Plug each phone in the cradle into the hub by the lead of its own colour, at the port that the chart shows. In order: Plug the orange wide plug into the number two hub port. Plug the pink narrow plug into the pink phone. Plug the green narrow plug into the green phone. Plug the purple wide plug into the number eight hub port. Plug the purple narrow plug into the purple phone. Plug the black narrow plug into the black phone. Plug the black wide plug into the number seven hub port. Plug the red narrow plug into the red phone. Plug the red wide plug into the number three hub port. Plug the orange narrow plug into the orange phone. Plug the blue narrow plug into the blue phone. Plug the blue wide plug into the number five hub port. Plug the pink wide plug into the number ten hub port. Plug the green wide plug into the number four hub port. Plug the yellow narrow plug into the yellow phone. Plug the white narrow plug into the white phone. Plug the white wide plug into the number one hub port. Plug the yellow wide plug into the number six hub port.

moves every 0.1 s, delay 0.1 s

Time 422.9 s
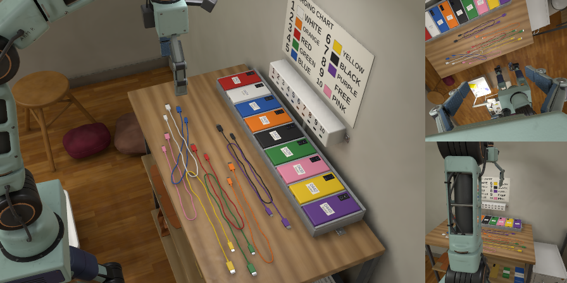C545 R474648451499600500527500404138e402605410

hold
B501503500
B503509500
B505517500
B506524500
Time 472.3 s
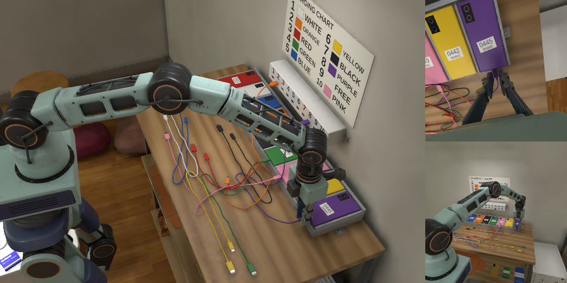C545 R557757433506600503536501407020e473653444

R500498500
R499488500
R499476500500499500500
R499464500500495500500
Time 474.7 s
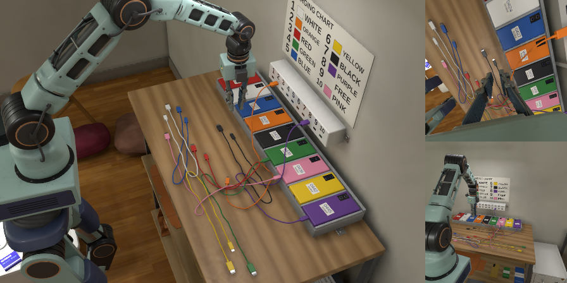C545 R512734526499600504597500525019e449622480

R497533508501493500500
R499526501500496500500
R500518500500498500500
R500510500
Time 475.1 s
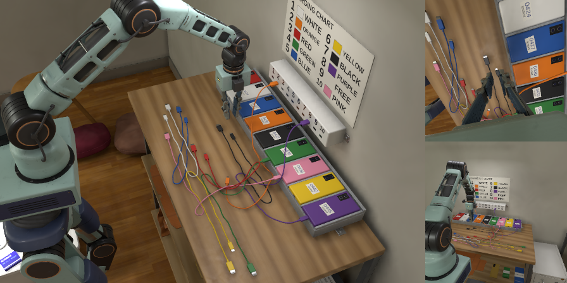C545 R510746530498600504594501535019e453629484

hold
R500500500
R500500500
R500502499
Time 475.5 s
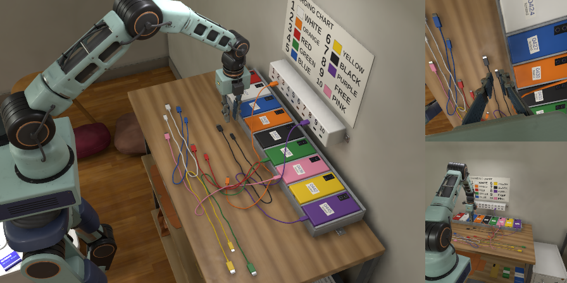C545 R510750530498600504593500536019e454630484

R502512494
R504523489500499500500e507510500
R505528487500498500500e509513500
R505527487500498500500e509513498
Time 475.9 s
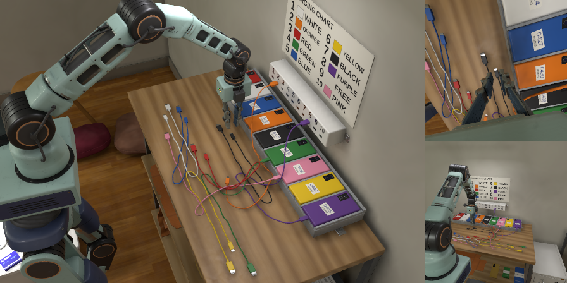C545 R511757527498600504593501537019e455632484

R503523491
R502518497
R500510501
hold
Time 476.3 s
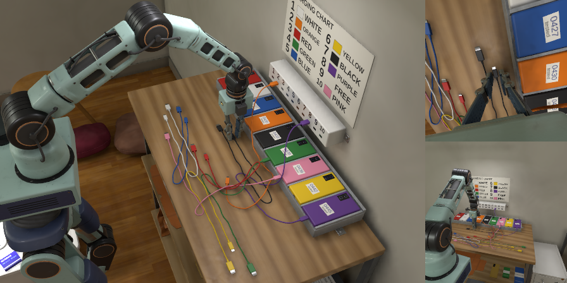C545 R512766524498600504592501539019e459638484

hold
hold
R500500500500500500481
hold
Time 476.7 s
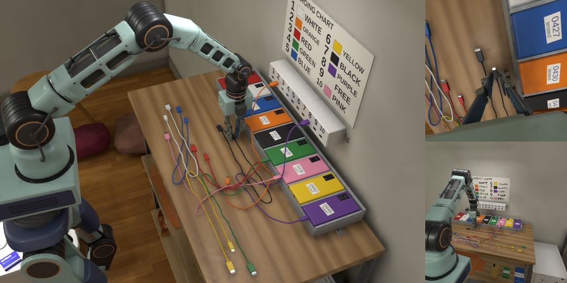C545 R512766525498600504592500539019e459639484

hold
hold
hold
hold
R500488500
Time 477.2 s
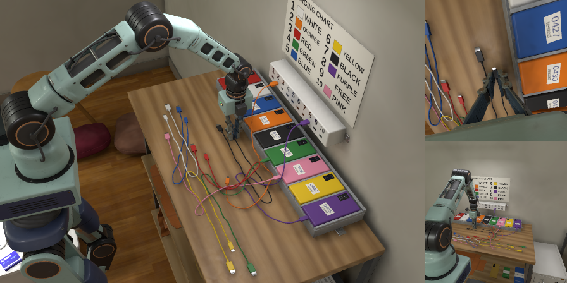C545 R512766525498600504592500539011e459638484

R500475500500503500500
R500460500500514500500
R499452499501525500500
R499448497501533500500
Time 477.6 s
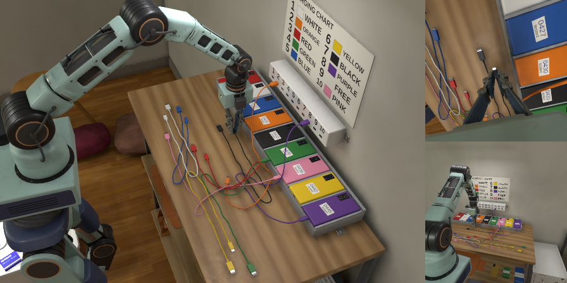C545 R512759524498600504594500534011e456632483

R500450492501539501500
R501464480500542501500
R502480466500542501500
R502500459501542501500
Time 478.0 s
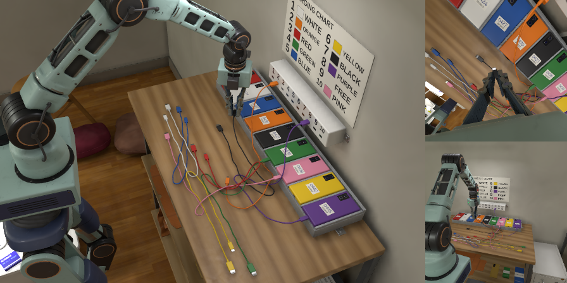C545 R512737522501600506598500482011e446619481

R504518459501542500500
R508535473500539500500e507512510
R512544486500537500500
R515542499500528499500
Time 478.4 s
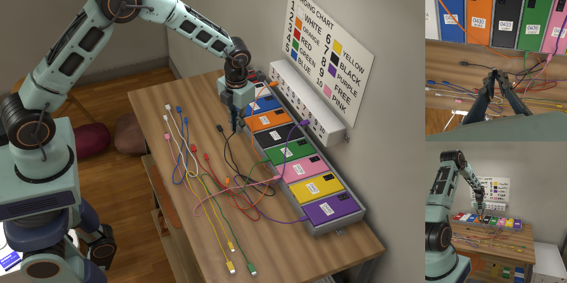C545 R514742504504600505562502422011e446618480

R517533504500518499500
R517518507500509499500
R515508507
R509502504
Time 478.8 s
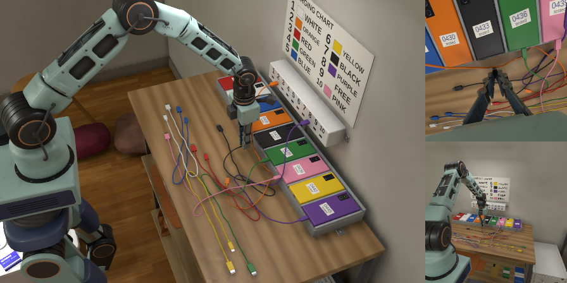C545 R521756505505600503537501407011e453630486

hold
hold
R500499500
R501499500
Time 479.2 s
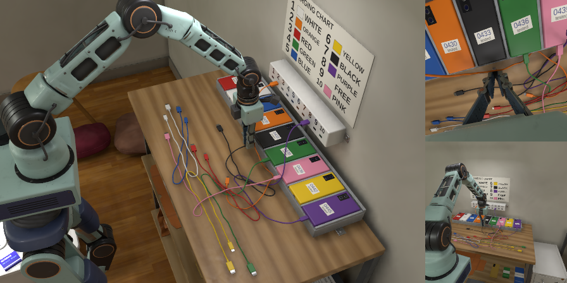C545 R524757506506600503536501407011e454632486

R505499501
R508500503
R509500503
R509500503
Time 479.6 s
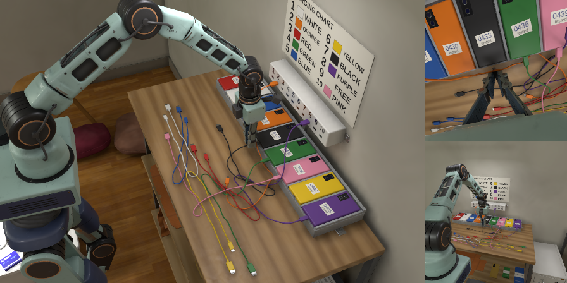C545 R526756507505600503536501407011e454633486

R507500503500499499500
R508500503
R508499503500500499500
R508499503
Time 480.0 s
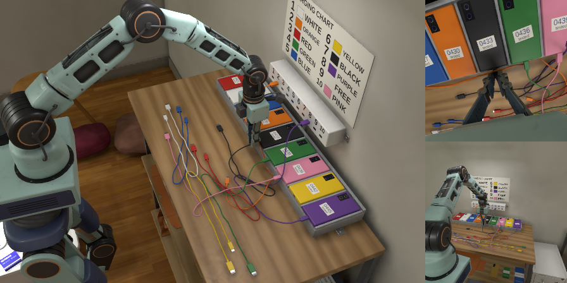C545 R528757507505600503537501407011e456636487

R508499503
R505499502
R501500500
R497500499
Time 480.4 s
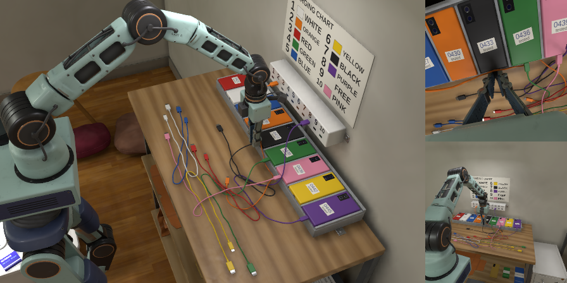C545 R529757508504600502536501407011e456637487

R496499499
R497499499
hold
hold
R498499500500500500510
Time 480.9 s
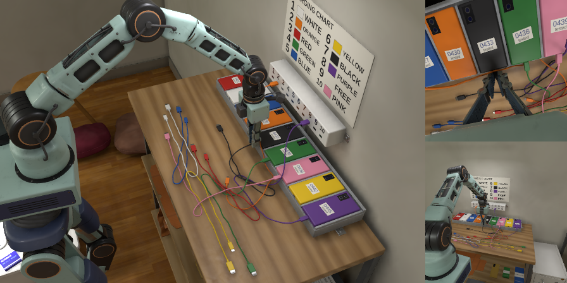C545 R528757508506600503536501407011e455635487

R498499500500500500508
hold
hold
R500495500
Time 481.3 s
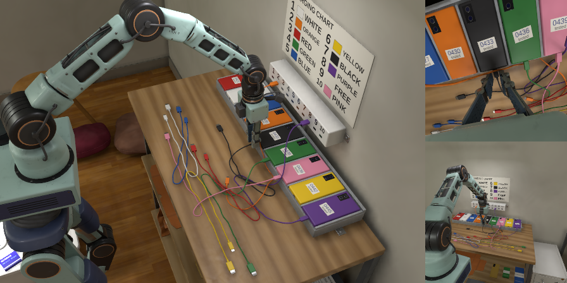C545 R528756508506600503536501407019e455634487

R500484499
R500472499500495500505
R499463500500488500500
R497455502500480500500
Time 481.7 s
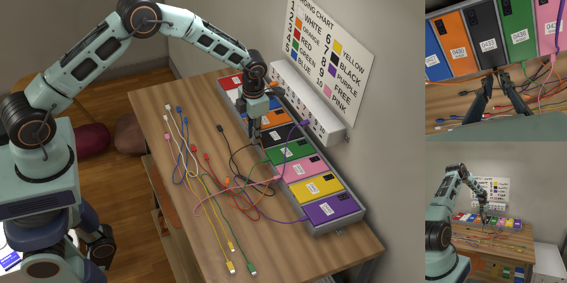C545 R528752507506600503537500407019e453631485

R493449506501471499500
R485457515501466499500
R475475528501463499500
R469496536501463500500
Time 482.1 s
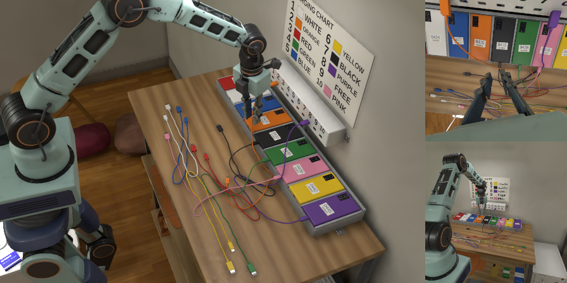C545 R524730511506600507573500431024e447619479

R468507539501463500500
R468514538502463500500
R468518539502463500500e500505509
R471524535502466500500
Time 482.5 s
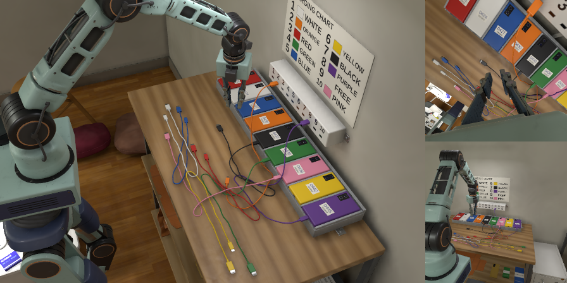C545 R510731527502599511598500481024e444617480

R476532528502470500500
R485535517501476500500
R492534509501483501500
R497527503501490501500
